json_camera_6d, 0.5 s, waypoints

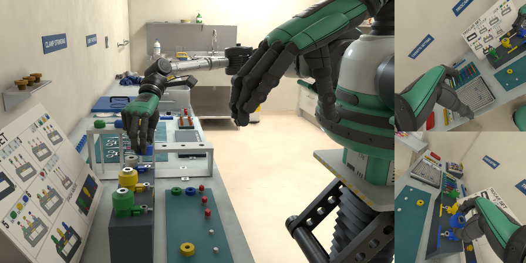R -129 38 798, -6 100 7, -24 6 -97, 33, tips 14 24 124, 24 72 125, 7 71 125, -10 43 56, -22 42 51. L 109 -25 405, -2 95 32, 99 -2 11, 96, tips 15 12 123, 21 -106 124, 4 -106 125, -13 -107 122, -28 -104 102. Base. Camera 483, 2 -95 -32
{"right": {"position": [-0.129, 0.038, 0.798], "rotation": [0.969, 0.074, -0.236, -0.241, 0.057, -0.969], "gripper": 0.033, "thumb": [0.014, 0.024, 0.124], "index": [0.024, 0.072, 0.125], "middle": [0.007, 0.071, 0.125], "ring": [-0.010, 0.043, 0.056], "little": [-0.022, 0.042, 0.051]}, "left": {"position": [0.109, -0.025, 0.405], "rotation": [-0.108, -0.322, 0.941, 0.994, -0.017, 0.109], "gripper": 0.096, "thumb": [0.015, 0.012, 0.123], "index": [0.021, -0.106, 0.124], "middle": [0.004, -0.106, 0.125], "ring": [-0.013, -0.107, 0.122], "little": [-0.028, -0.104, 0.102]}, "base": [0.000, 0.000, 0.000]}

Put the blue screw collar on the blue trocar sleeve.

{"right": {"position": [-0.164, 0.030, 0.816], "rotation": [0.998, 0.038, -0.056, -0.057, 0.016, -0.998], "gripper": 0.018, "thumb": [0.017, 0.043, 0.119], "index": [0.022, 0.060, 0.123], "middle": [0.006, 0.061, 0.122], "ring": [-0.010, 0.043, 0.055], "little": [-0.022, 0.042, 0.051]}, "left": {"position": [0.109, -0.024, 0.405], "rotation": [-0.108, -0.322, 0.941, 0.994, -0.018, 0.109], "gripper": 0.096, "thumb": [0.015, 0.012, 0.123], "index": [0.021, -0.106, 0.124], "middle": [0.004, -0.106, 0.125], "ring": [-0.013, -0.107, 0.122], "little": [-0.028, -0.104, 0.102]}, "base": [0.000, 0.000, 0.000]}
